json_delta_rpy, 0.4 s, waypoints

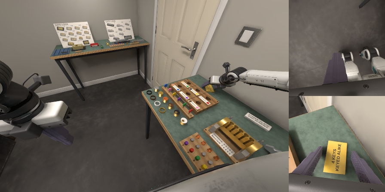R 575 -654 869, 55 -27 -79, -44 -90 0, 80. L 340 200 998, 0 0 -100, -3 -100 0, 0. Base. Head -15 45. Camera 148 -21 1342, 68 -18 -71, -26 -97 0

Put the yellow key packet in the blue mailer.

{"right": {"position": {"x": 0.1, "y": 0.1, "z": -0.6}, "grip": 0.35}, "base": {"forward": 0.0, "left": 0.1, "turn_left": 0.0}}
